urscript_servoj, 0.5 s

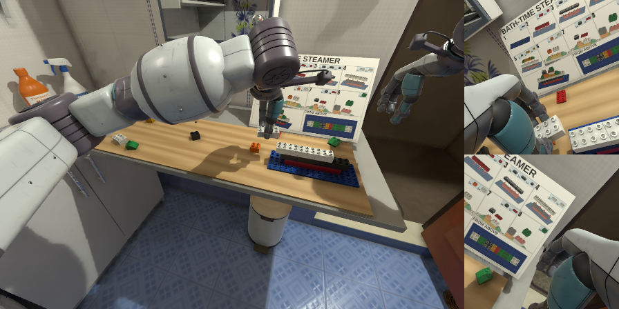R joints 150 58 -104 97 76 -69 49, 845 -346 162, -1 0 -100, 99 -11 -1, 58, tips 21 19 153, 34 97 154, 9 97 154. L joints 120 31 -70 113 51 -101 78, 753 9 118, 6 -1 -100, -99 -12 -6, 25, tips 22 -35 153, 34 -80 155, 9 -81 154. Torso joints 279. Base. Head 11 38. Camera 263 17 390, 77 16 -61, 20 -98 0
servoj([2.6113, 1.0131, -1.8094, 1.6994, 1.3283, -1.2068, 0.8541]) # right
rq_move(131) # right
set_thumb([0.021, 0.019, 0.153]) # right
set_index([0.034, 0.097, 0.154]) # right
set_middle([0.009, 0.097, 0.154]) # right
servoj([2.0946, 0.5445, -1.2273, 1.9787, 0.8823, -1.7659, 1.3683]) # left
rq_move(201) # left
set_thumb([0.022, -0.035, 0.153]) # left
set_index([0.034, -0.080, 0.155]) # left
set_middle([0.009, -0.081, 0.154]) # left
set_torso([0.279])
set_base([0.000, 0.000, 0.0000])
set_head([0.1977, 0.6602])

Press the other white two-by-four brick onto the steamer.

servoj([2.6098, 1.0131, -1.8105, 1.6949, 1.3241, -1.2035, 0.8508]) # right
servoj([2.1173, 0.3049, -1.2615, 1.8749, 0.8644, -1.7575, 1.3719]) # left
rq_move(233) # left
set_thumb([0.025, -0.069, 0.140]) # left
set_index([0.031, -0.061, 0.149]) # left
set_middle([0.008, -0.064, 0.147]) # left
set_base([0.000, 0.000, -0.0002])
